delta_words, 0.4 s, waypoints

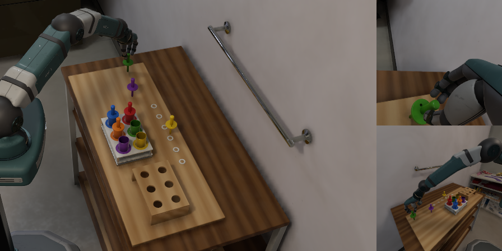R -103 1394 1708, 0 100 0, 43 0 91, 22, tips 15 28 124, 24 65 126, 6 65 125. Base. Camera 2302, 8 72 69, 99 -10 0

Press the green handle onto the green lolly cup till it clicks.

R down 25 near 1 tipaway 0 close 13t500506500i500490500m500492500 B500500500
